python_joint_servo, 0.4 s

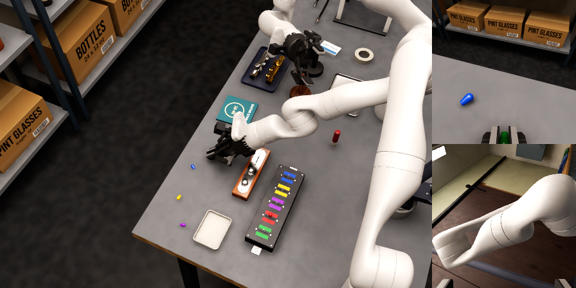R joints -23 64 -16 106 -42 105 89, 311 -181 263, -56 78 28, 9 39 -92, 85. L joints 87 65 49 109 40 5 -119, 531 22 25, 72 17 -67, 22 -97 0, 8. Camera 244 703 1143, 22 -53 -82, -94 -35 -2
right.servo_j([-0.404, 1.109, -0.271, 1.858, -0.736, 1.841, 1.556])
right.gripper.move(0.085)
left.servo_j([1.516, 1.142, 0.859, 1.910, 0.701, 0.086, -2.068])
left.gripper.move(0.008)

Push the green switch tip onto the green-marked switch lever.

left.servo_j([1.511, 1.125, 0.847, 1.901, 0.700, 0.114, -2.061])
left.gripper.move(0.000)
